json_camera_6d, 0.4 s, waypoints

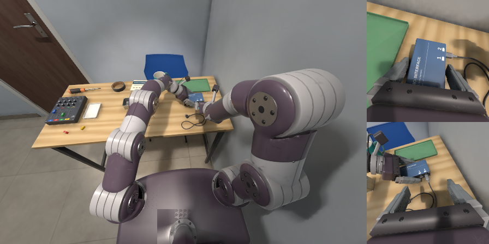R 121 -93 677, 2 -27 96, 100 1 -2, 94. L 63 -149 833, 72 30 62, 14 81 -56, 94. Camera 628, 0 -56 -83
{"right": {"position": [0.121, -0.093, 0.677], "rotation": [0.007, -0.962, -0.275, 1.000, 0.013, -0.021], "gripper": 0.094}, "left": {"position": [0.063, -0.149, 0.833], "rotation": [0.676, -0.494, -0.546, 0.140, 0.814, -0.564], "gripper": 0.094}}

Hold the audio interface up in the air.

{"right": {"position": [0.121, -0.093, 0.677], "rotation": [0.006, -0.962, -0.275, 1.000, 0.013, -0.021], "gripper": 0.094}, "left": {"position": [0.064, -0.149, 0.834], "rotation": [0.676, -0.494, -0.546, 0.141, 0.814, -0.563], "gripper": 0.040}}
